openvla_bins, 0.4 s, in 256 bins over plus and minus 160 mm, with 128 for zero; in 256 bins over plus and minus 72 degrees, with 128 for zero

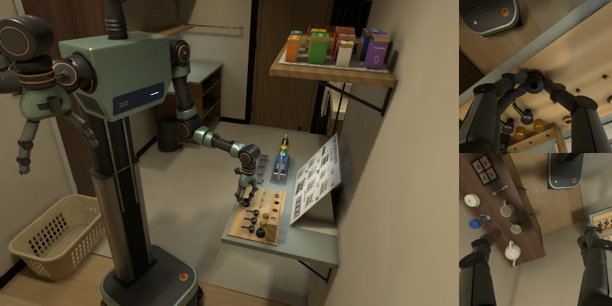R -367 -2 640, -3 86 51, 57 -40 72, 126, tips 0 -75 146, 12 74 147, -12 74 147. L 76 208 1320, -3 86 51, 80 -29 53, 22, tips 0 20 146, 12 -20 147, -12 -20 147. Base. Camera 882, 3 -86 -51

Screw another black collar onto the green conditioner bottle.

128 128 128 128 128 128 255 128 128 128 128 128 128 128 128 128 136 96 125 129 109 117 13 128 127 128 128 130 127 128 131 127 128 128 128
